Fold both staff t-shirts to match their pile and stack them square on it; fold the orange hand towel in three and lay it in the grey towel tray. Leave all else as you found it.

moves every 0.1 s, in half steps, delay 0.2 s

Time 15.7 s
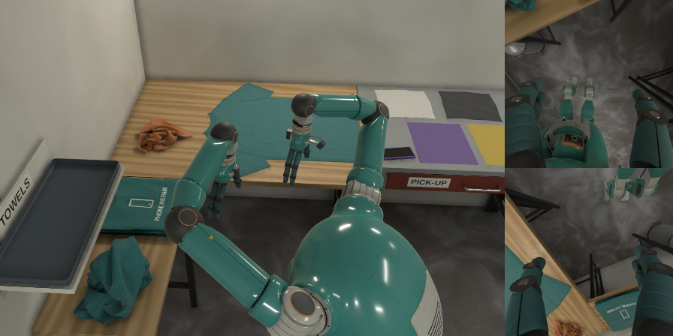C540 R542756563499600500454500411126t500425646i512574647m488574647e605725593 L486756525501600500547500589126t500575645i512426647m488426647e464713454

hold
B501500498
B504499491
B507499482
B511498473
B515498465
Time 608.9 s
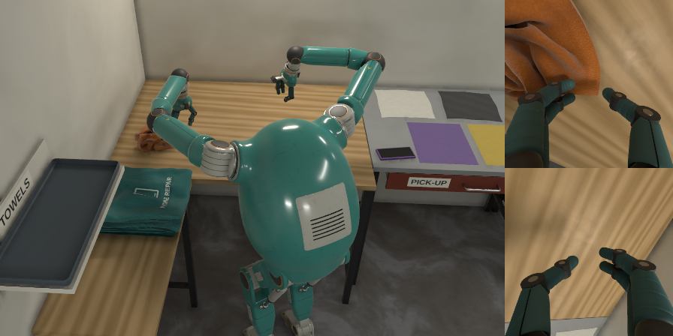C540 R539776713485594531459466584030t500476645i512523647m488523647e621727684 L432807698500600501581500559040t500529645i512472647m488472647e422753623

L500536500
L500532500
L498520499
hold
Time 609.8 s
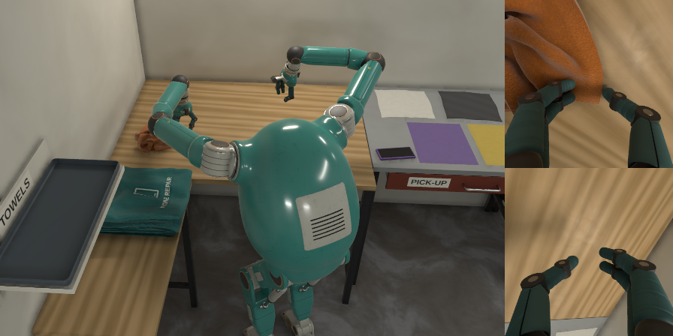C540 R539776713485594531459466584030t500476645i512523647m488523647e621727684 L432815697500600500581500559039t500529645i512472647m488472647e422757623

L500508500
L500508500
L500508500m500500499
hold
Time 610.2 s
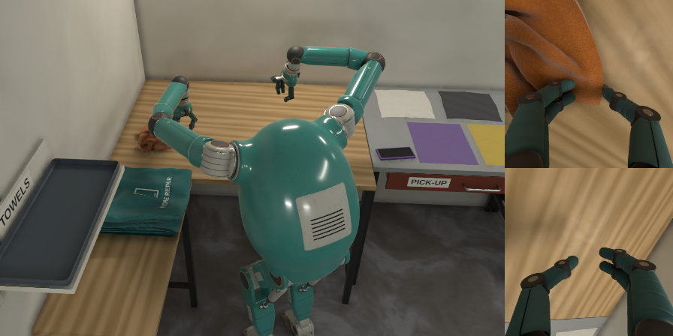C540 R539776713485594531459466584030t500476645i512523647m488523647e621727684 L432816697500600500581500559039t500529645i512472647m488472647e422758623

hold
hold
L502508501
Li500499500
Lm500500501
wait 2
Lt500495500i500504500m500504500
Lm500505500
Lt500495500
Lt500495500i500504500m500504500
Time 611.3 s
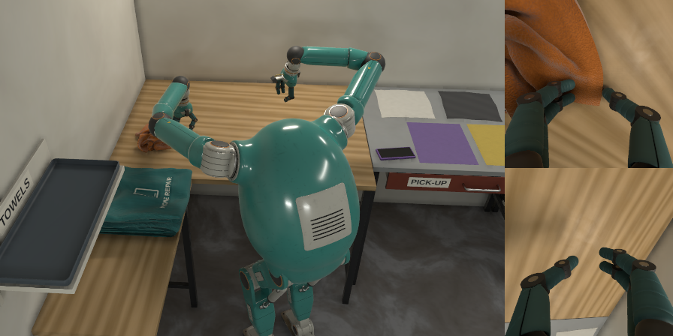C540 R539776713485594531459466584030t500476645i512523647m488523647e621727684 L432816698500600500581500559037t500527645i512473646m488472646e422758624

Lt500495500i500504500m500504500
Lt500495500m500504500
Lt500495500i500504500m500504500
Lt500495500m500504500
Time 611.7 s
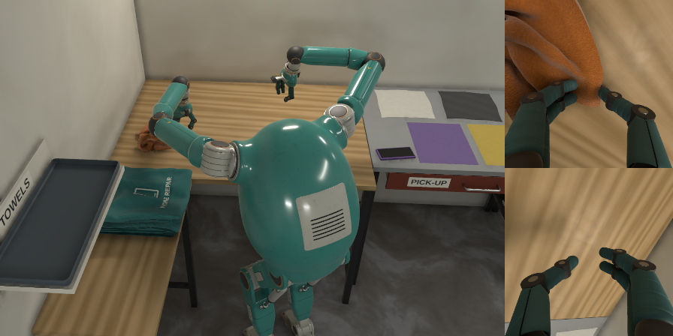C540 R539776713485594531459466584030t500476645i512523647m488523647e621727684 L432816698500600500581500559026t500520645i512477646m488476646e422758624

Lt500495500i500504501m500504501
L500508500t500495500i500504501
Lt500495500m500504500
Lt500495500i500505500m500505500
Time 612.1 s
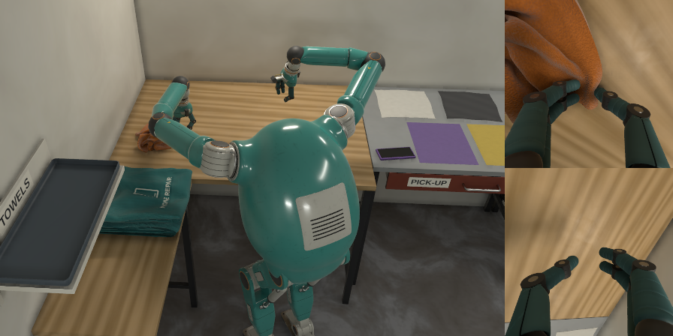C540 R539776713485594531459466584030t500476645i512523647m488523647e621727684 L432816698500600500581500559018t500515645i512480646m488479646e422758624

Lt500495500i500506500m500505500
L503508499t500495500
Lt500495500i500505500m500504501
Lt500495500i500506500m500504501
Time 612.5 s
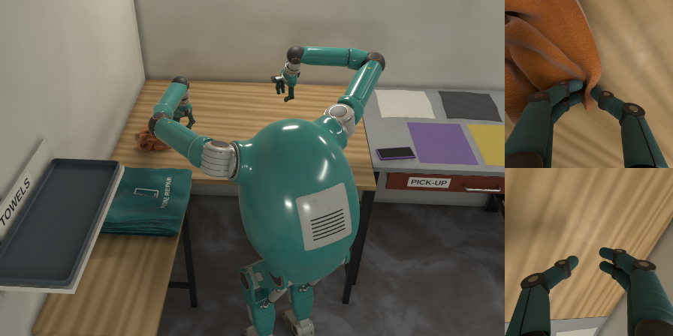C540 R539776713485594531459466584030t500476645i512523647m488523647e621727684 L432816697500600500581500559007t500509646i512485647m488484646e422758623

Lt500494499m500504500
L502508501t500494499i500504499m500505500
L502508501t500494499i500502499m500506500
Lt500498499
Lt500493497i500506498m500504499
Lt500484492i500514495m500511495
L502506501t500475485i500521491m500518491
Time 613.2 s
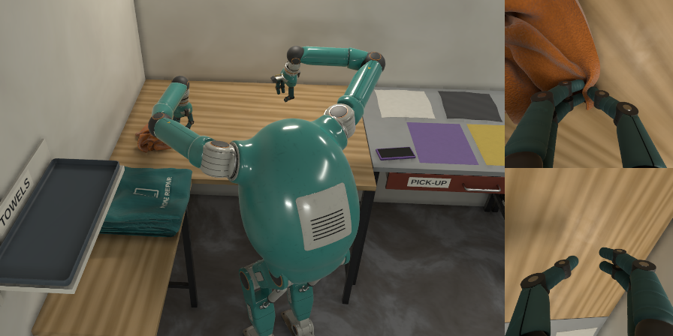C540 R539776713485594531459466584030t500476645i512523647m488523647e621727684 L432816697500600500581500559000t500505646i512487647m488488647e422758623

Lt500473483i500522490m500520490
L500506500
L500506500t500475484
L500508500
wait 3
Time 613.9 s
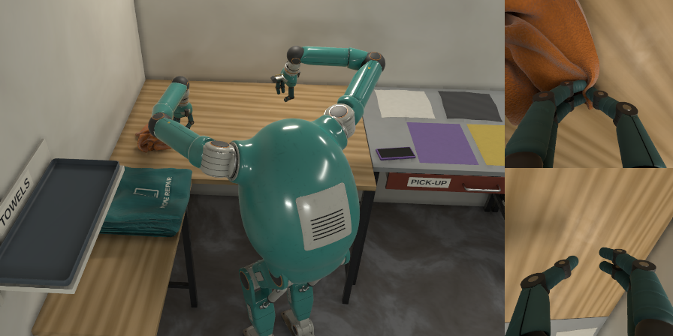C540 R539776713485594531459466584030t500476645i512523647m488523647e621727684 L432816698500600500581500559000t500503646i512489646m488489646e422758623

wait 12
L501492498
L503476499
L503462499500502500500
L504456498
L505454496502506501500
R502500501 L506452494503512502500
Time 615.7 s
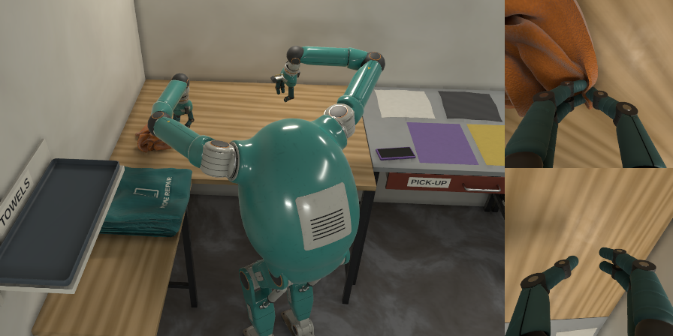C540 R539776713485594531459466584030t500476645i512523647m488523647e621727684 L432811697500600500581500558000t500503645i512489646m488489646e422755623

R504500501 L509450494506518506500
R507500500 L511448491507520507500
R511500502 L514446490509522508500
R513502502 L513444487509524508500
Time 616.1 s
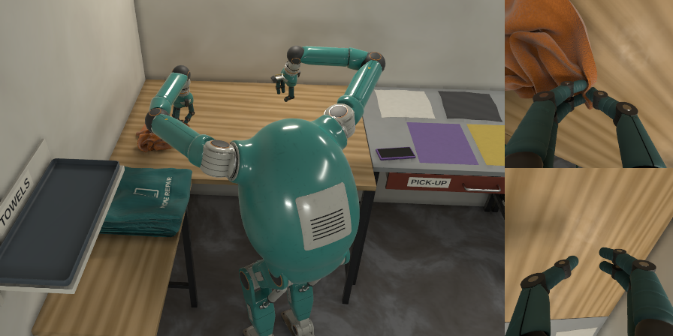C540 R539776713485594531459466584030t500476645i512523647m488523647e622727683 L434800696497600503587501550000t500503645i512489646m488489646e419750621

R515502503 L517444485509526508500e485468483
R518500502 L520444484510528507500
R519500503 L521444483510528507500
R518500502 L521444483509528508500
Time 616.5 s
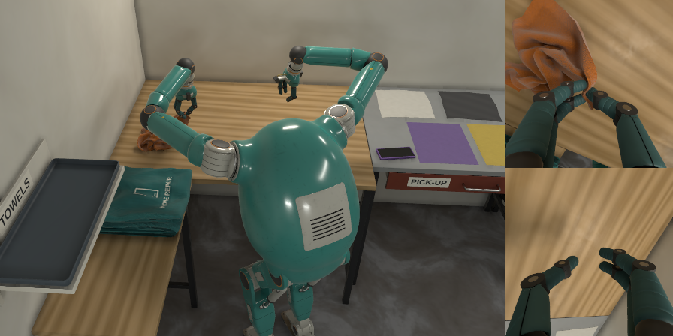C540 R543776713485594531459466584030t500476645i512523647m488523647e625727682 L437786693492599513595504531000t500503645i512489646m488489646e416744617

R518500502 L521446483509528511500
R515500503 L524448482509528511500
R513502502 L524448482508528513500
R512500500 L525450483506528516500
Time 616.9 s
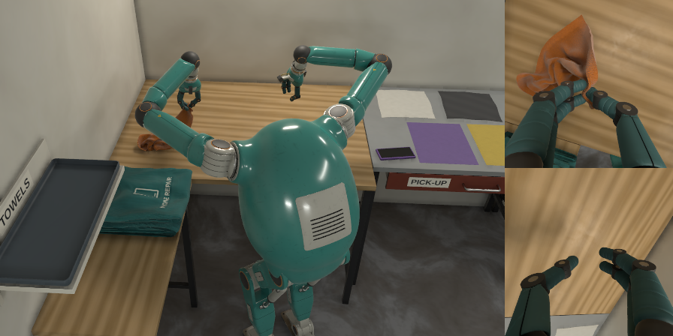C540 R546776714485594531459466584030t500476645i512523647m488523647e628727680 L441776690488597521599509513000t500503645i512489646m488490646e414739614

R512500500 L527452482506528516500m500518492
R512500500 L527454482506528516500e503468495
R512500500 L528454483508528517500
R509500501 L531456482508528517500
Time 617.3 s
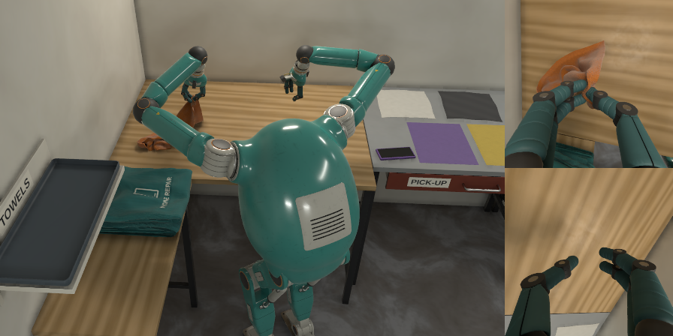C540 R549776714485594531459466584030t500476645i512523647m488523647e630727678 L448764686482594531597522490000t500503645i512489646m488490646e414733612

R509502501 L529460481506528516500
R509500501 L529460481506528516500
R510500499 L528462483506528516500
R512500500 L528462483506528516500e505464489
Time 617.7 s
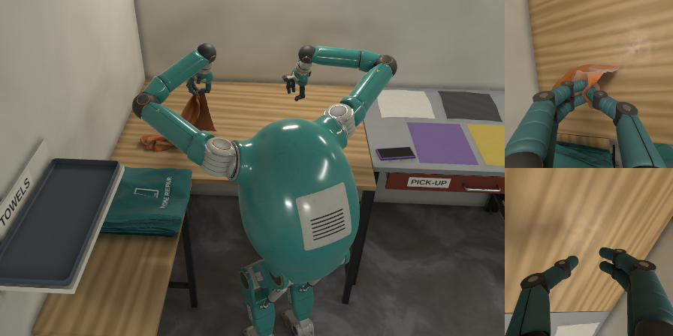C540 R551776714485594531459466584030t500476645i512523647m488523647e632726677 L453756683478590539591533474000t500503645i512489646m488490646e414728611

R512500500 L527466484505526518500e507454486
R510500499 L527468484504524519500
R509498501 L528470487504524519500
R509500501 L527472489502522518500
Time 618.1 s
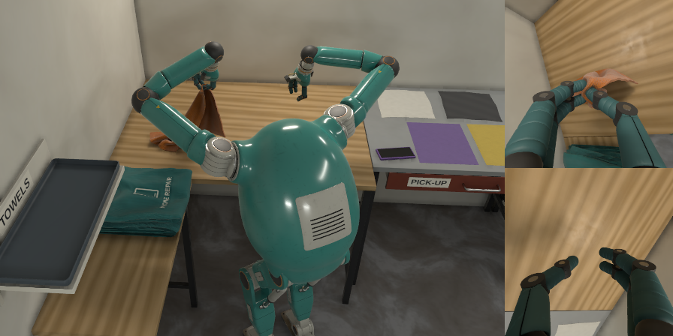C540 R554776714485594531459466584030t500476645i512523647m488523647e634727675 L460747679475584548577547457000t500503645i512489646m488490646e416720609

R509500501 L525472488502520518500e514468497
R508500498 L525474488502520518500e514460490
R508500498 L522478488502520518500e513466492
R507500500 L521480490501520517500
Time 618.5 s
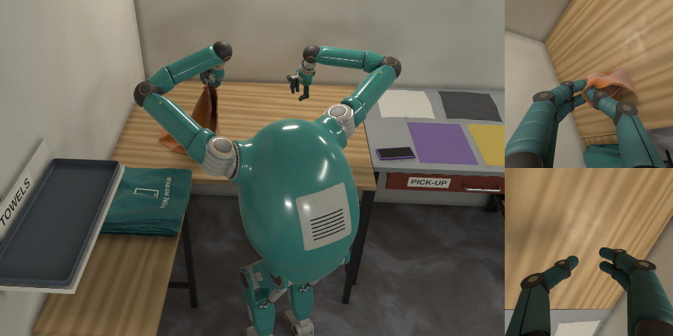C540 R555776714485594531459466584030t500476645i512523647m488523647e635727674 L465741676472579554562558447000t500503645i512489647m488490646e419714609

R507500500 L521480490501518517500
R507502500 L520482492502518516500
R507500500 L520482492502516516500
R507500500 L517484492500514514500e511478495
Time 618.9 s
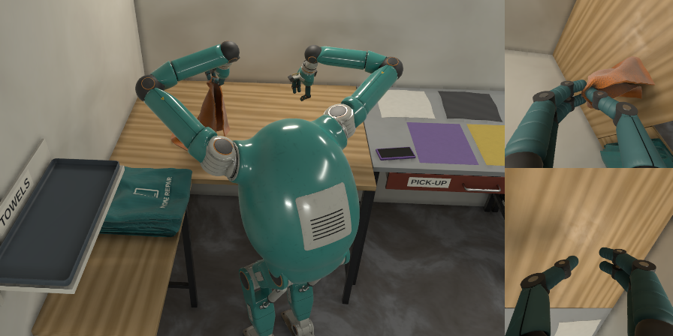C540 R557776714485594531459466584030t500476645i512523647m488523647e637726672 L469737675470576558548565441000t500503645i512489647m488490646e421710609

R507500500 L516488494501514513500e509474489
R506500499 L514490493502514511500e508478488
L509494494500508507500e504486493
hold
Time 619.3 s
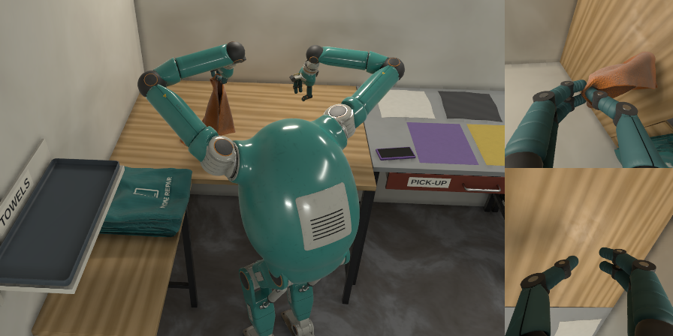C540 R558776714485594531459466584030t500476645i512523647m488523647e638726671 L473734673469572563534570437000t500503645i512489647m488490646e423705607

L500498500500500500500
hold
hold
L500500500
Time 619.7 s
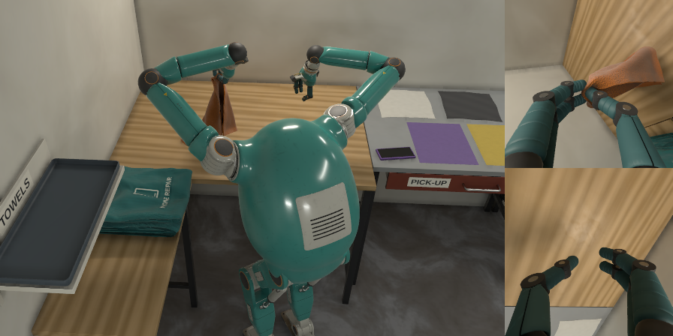C540 R558776714485594531459466584030t500476645i512523647m488523647e638726671 L473734673469571563531570436000t500503645i512489647m488490646e423704607

hold
hold
hold
hold
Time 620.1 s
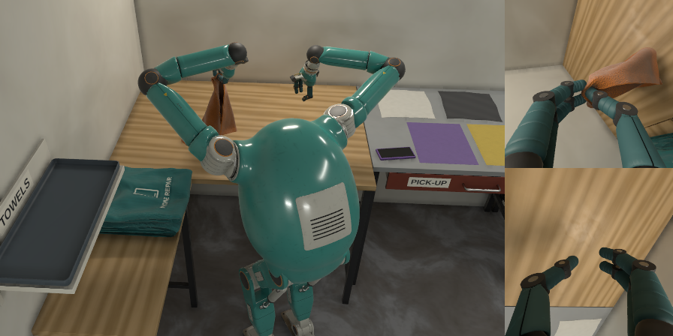C540 R558776714485594531459466584030t500476645i512523647m488523647e638726671 L473734673469571563531570436000t500503645i512489647m488490646e423704607

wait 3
B498500499
B493500496
B485500490
B475500484
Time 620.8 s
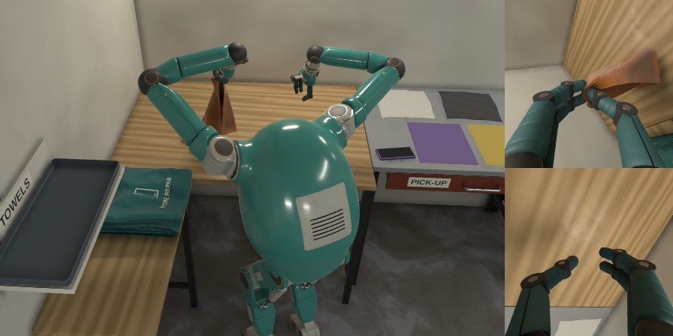C540 R559777714485594531459466585030t500476645i512523647m488523647e639726670 L474734672469571563531570436000t500503645i512489647m488490646e424704607

B465500478
B457500472
B450501467
B444502464
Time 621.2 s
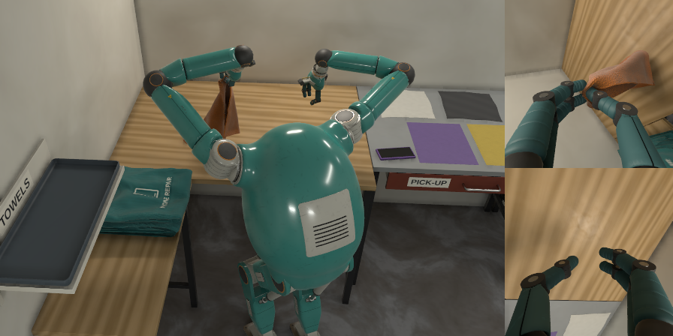C540 R572777702487594531463466587030t500476645i512523647m488523647e650726651 L484734665472571565528570434000t500503645i512489647m488490646e433704601

B439502461
B435502457
B432502455
B431502454
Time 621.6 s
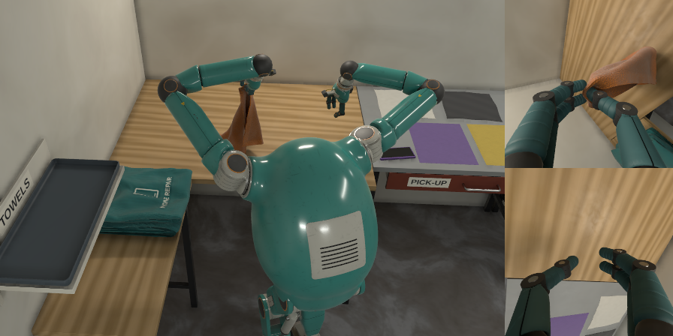C540 R599776671491594533475466591030t500476645i512523647m488523647e669726614 L508734645481571568519570431000t500503645i512489647m488490646e447704590

B430503454
B431503455
B433502457
B436502459
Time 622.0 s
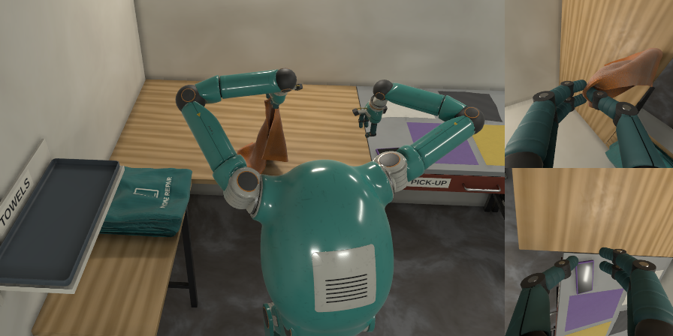C540 R622776638495594534486466593030t500476645i512523647m488523647e685726568 L528734624489571570510570430000t500503645i512489647m488490646e462704575

B441502461
B447501465
B454501470
B461501475
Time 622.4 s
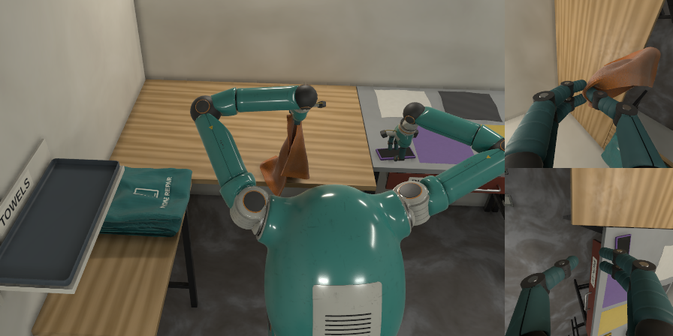C540 R640776603499594534497466594030t500476645i512523647m488523647e694726527 L545734600498571570502570429000t500503645i512489647m488490646e473704560

B470500480
B479500485
L501502506 B488500492
hold
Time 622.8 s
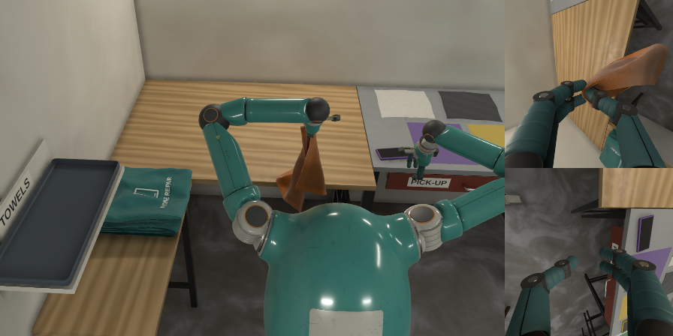C540 R648776581502594535504465594030t500476645i512523647m488523647e697726505 L553733585503571571497571429000t500503645i512489647m488490646e478704552

hold
hold
hold
hold
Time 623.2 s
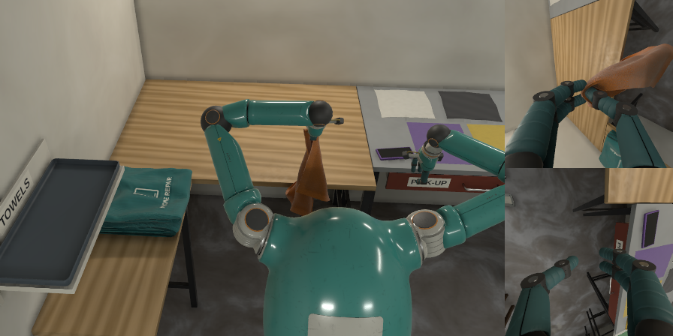C540 R649777580502594534505466594030t500476645i512523647m488523647e697726503 L554734585503571570496570429000t500503645i512489647m488490646e479705551

hold
hold
hold
hold
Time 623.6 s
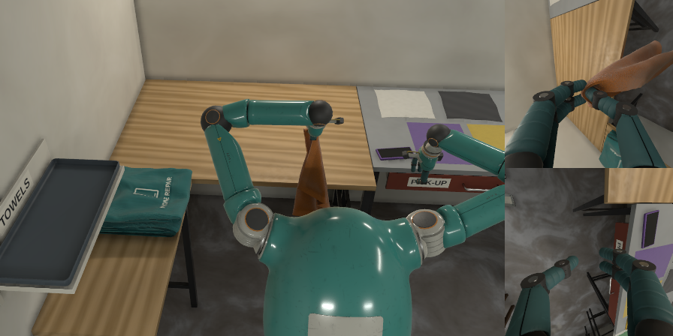C540 R649776579502594534505466594030t500476645i512523647m488523647e697726503 L554734584503571570496570429000t500503645i512489647m488490646e479704551

hold
hold
hold
hold
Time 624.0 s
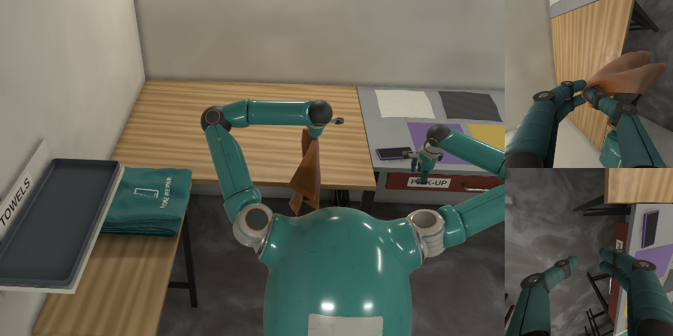C540 R649776579502594534505466594030t500476645i512523647m488523647e697726503 L554734584503571570496570429000t500503645i512489647m488490646e479704551

hold
hold
hold
hold
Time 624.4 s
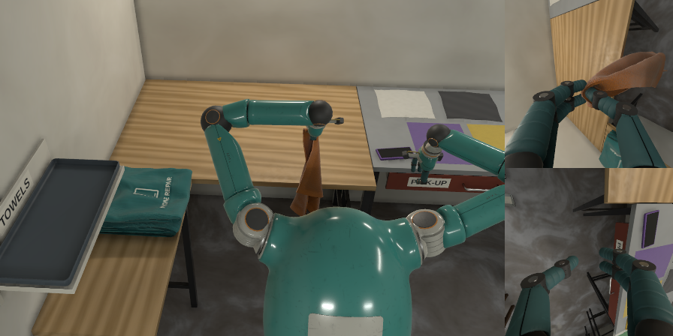C540 R649776579502594534505466594030t500476645i512523647m488523647e697726503 L554734584503571570496570429000t500503645i512489647m488490646e479704551

hold
hold
hold
hold
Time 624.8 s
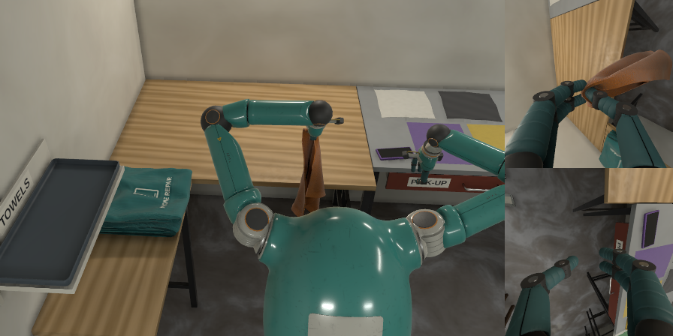C540 R649776579502594534505466594030t500476645i512523647m488523647e697726503 L554734584503571570496570429000t500503645i512489647m488490646e479704551

hold
hold
hold
hold
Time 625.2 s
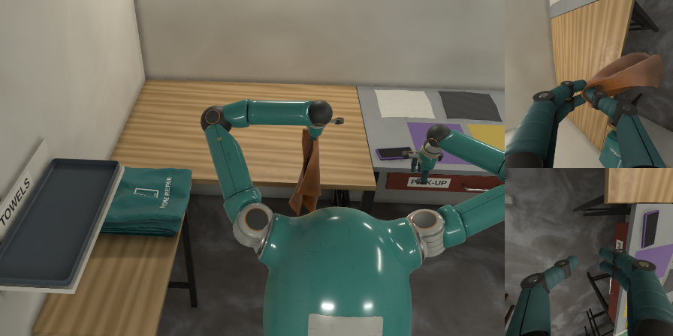C540 R649776579502594534505466594030t500476645i512523647m488523647e697726503 L554734584503571570496570429000t500503645i512489647m488490646e479704551

hold
hold
hold
hold
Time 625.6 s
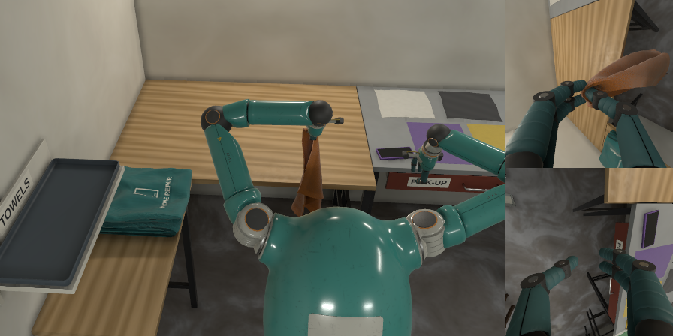C540 R649776579502594534505466594030t500476645i512523647m488523647e697726503 L554734584503571570496570429000t500503645i512489647m488490646e479704551

hold
hold
hold
hold
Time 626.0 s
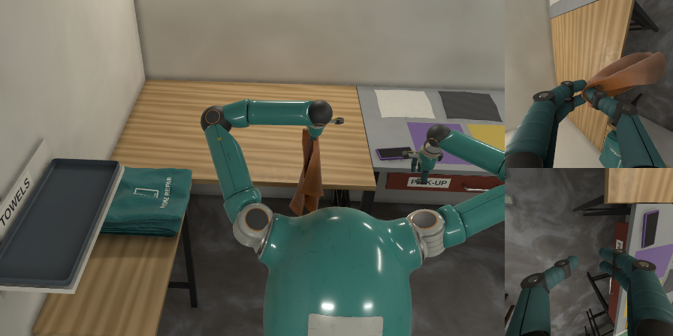C540 R649776579502594534505466594030t500476645i512523647m488523647e697726503 L554734584503571570496570429000t500503645i512489647m488490646e479704551

hold
hold
hold
hold
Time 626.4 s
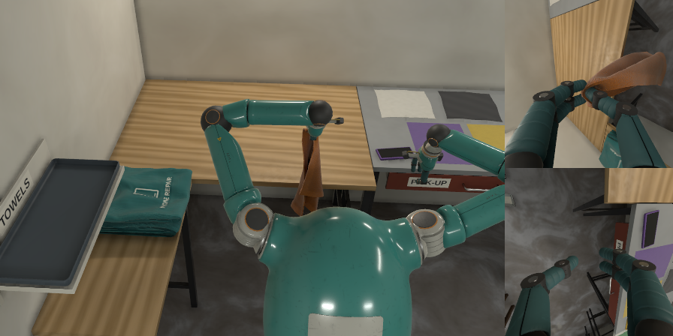C540 R649776579502594534505466594030t500476645i512523647m488523647e697726503 L554734584503571570496570429000t500503645i512489647m488490646e479704551

hold
hold
hold
hold
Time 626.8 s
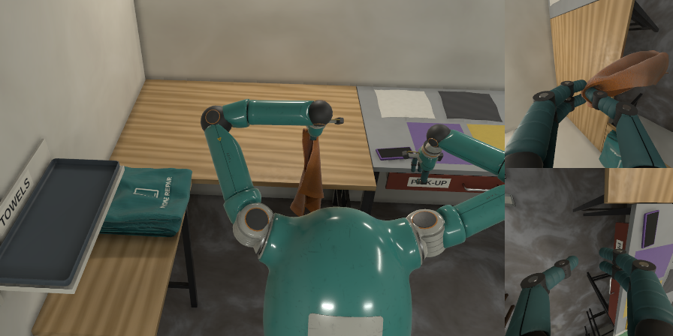C540 R649776579502594534505466594030t500476645i512523647m488523647e697726503 L554734584503571570496570429000t500503645i512489647m488490646e479704551

hold
hold
hold
hold
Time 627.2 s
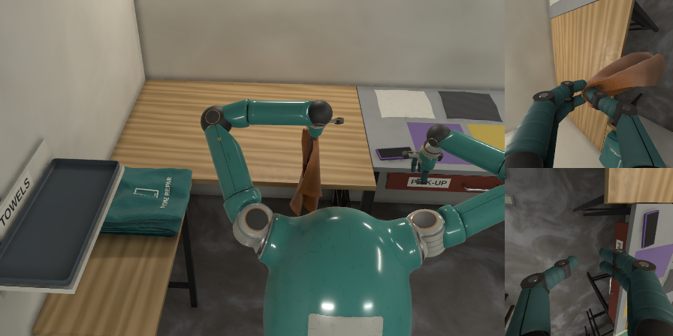C540 R649776579502594534505466594030t500476645i512523647m488523647e697726503 L554734584503571570496570429000t500503645i512489647m488490646e479704551

hold
hold
hold
hold
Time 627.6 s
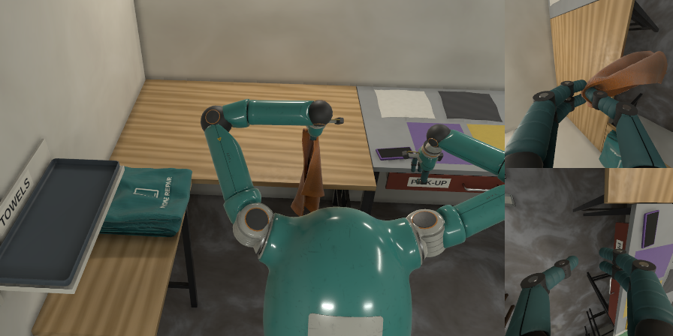C540 R649776579502594534505466594030t500476645i512523647m488523647e697726503 L554734584503571570496570429000t500503645i512489647m488490646e479704551

hold
hold
hold
hold
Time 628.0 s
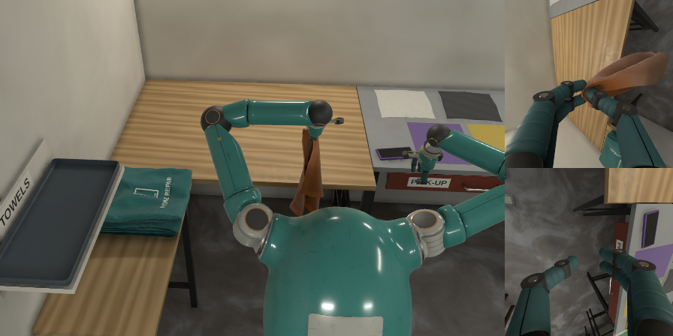C540 R649776579502594534505466594030t500476645i512523647m488523647e697726503 L554734584503571570496570429000t500503645i512489647m488490646e479704551

hold
hold
hold
hold
